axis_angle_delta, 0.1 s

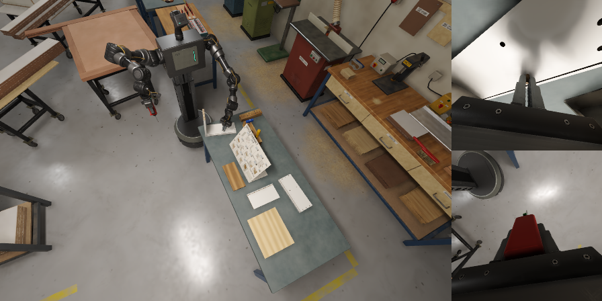R 504 -421 497, -1 1 -100, 99 -15 -1, 42. L 623 119 36, 16 -30 -94, 89 46 0, 6. Base. Camera 1546 -411 1575, -41 25 -88, 47 88 4

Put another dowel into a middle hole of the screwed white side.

right position: 0.0 0.0 0.1; gripper: 3.2
left position: 0.0 0.0 0.0; gripper: 2.2
